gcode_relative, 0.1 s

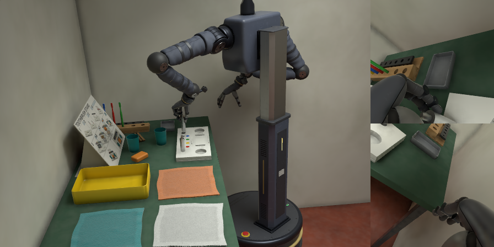R 249 -60 79, 0 0 -100, 71 70 0, 96, tips 15 -12 123, 21 106 124, 4 106 125, -13 107 122, -28 104 102. L 252 303 104, 3 0 -100, -100 -1 -3, 14, tips 16 -31 125, 24 -60 125, 6 -62 125, -10 -43 56, -22 -41 51. Base. Camera -1300 1572 906, 71 -59 -38, -66 -75 -7

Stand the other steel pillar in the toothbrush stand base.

T2 G91 G1 X0.3 Y0.0 Z-2.2 A0.0 B0.0 C0.0 S0.1
